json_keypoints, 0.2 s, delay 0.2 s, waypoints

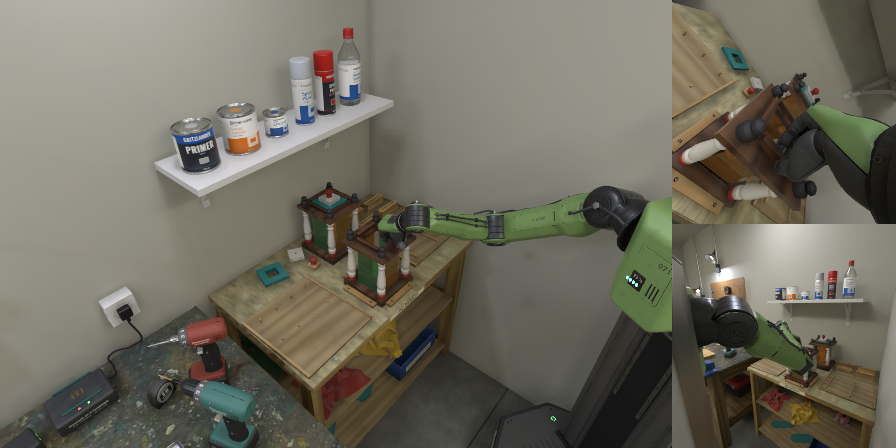R 461 -549 223, -28 -27 -92, 54 -84 8, 7, tips 15 35 124, 24 57 125, 6 57 125, -10 38 59. Base. Camera 877 442 1067, -18 -79 -58, -96 26 -5
{"arm": {"points": [495.2, -516.9, 333.3, 454.0, -538.2, 221.8, 468.6, -560.6, 224.0], "thumb": [15.2, 34.7, 123.8], "index": [24.0, 56.5, 124.8], "middle": [6.1, 56.5, 124.9], "ring": [-9.8, 37.9, 58.7]}, "base": [0.0, 0.0, 0.000]}

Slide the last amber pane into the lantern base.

{"arm": {"points": [495.5, -515.7, 338.7, 455.7, -541.3, 228.0, 466.7, -557.9, 229.7], "thumb": [17.2, 53.2, 117.0], "index": [23.0, 52.5, 122.8], "middle": [6.1, 48.7, 121.2], "ring": [-9.9, 38.1, 58.5]}}
